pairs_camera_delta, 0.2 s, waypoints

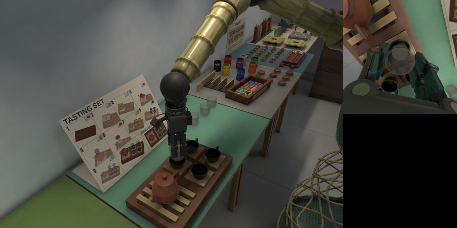R 19 111 868, 4 83 56, -17 -55 82, 52. Camera 1460, -4 -83 -56

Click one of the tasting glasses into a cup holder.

position x=+0 y=+1 z=+1 grip=-9
